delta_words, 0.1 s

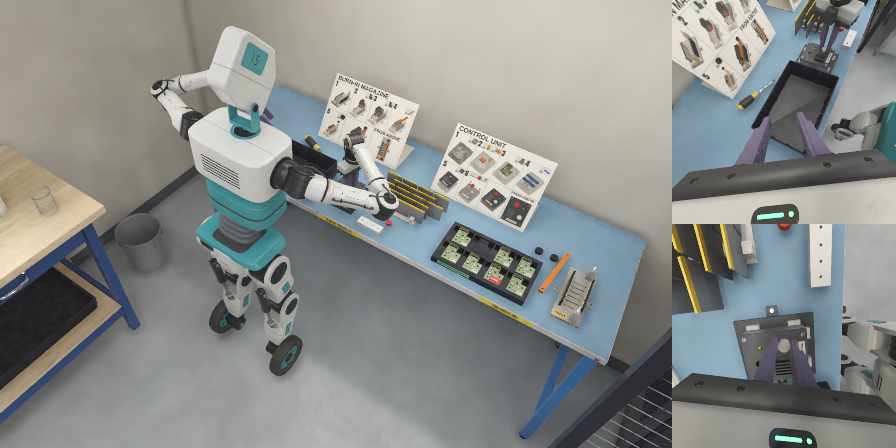R 117 1444 1495, 0 100 0, -75 0 -66, 21. L -223 1254 1695, 58 82 0, 0 0 -100, 48. Base. Camera 1505, 3 74 67, 100 -4 0

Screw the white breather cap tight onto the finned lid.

R right 1 down 1 tipaway 0 open 14 L right 0 B500500500
